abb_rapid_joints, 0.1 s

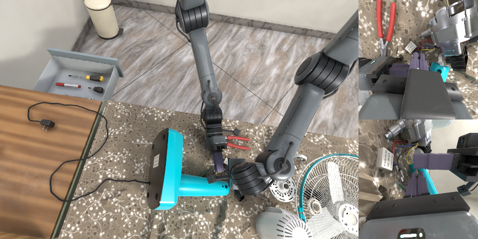R joints -19 -9 -20 67 10 25 80, 390 -18 803, 94 20 -27, 26 7 96, 5. L joints 17 -9 -23 58 -35 -94 153, 393 24 809, -25 12 -96, 97 7 -24, 5. Torso joints 584. Base. Camera 506 -211 1476, -41 3 -91, -8 99 7
T_ROB_R: MoveAbsJ [-19.3,-9.0,-20.5,66.9,9.7,24.5,80.0], vmax, fine, tool0;
T_ROB_R: g_MoveTo 5.4;
T_ROB_L: MoveAbsJ [16.6,-9.2,-22.6,58.2,-35.2,-93.6,152.9], vmax, fine, tool0;
T_ROB_L: g_MoveTo 5.1;
Set_torso [584.1];
Set_base [0.0,0.0,0.0];

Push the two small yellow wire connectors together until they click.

T_ROB_R: MoveAbsJ [-18.9,-9.4,-21.1,66.2,9.1,24.6,79.8], vmax, fine, tool0;
T_ROB_R: g_MoveTo 0.0;
T_ROB_L: MoveAbsJ [16.2,-9.8,-22.1,58.8,-35.6,-92.5,152.3], vmax, fine, tool0;
T_ROB_L: g_MoveTo 0.5;
Set_base [0.1,0.0,0.0];
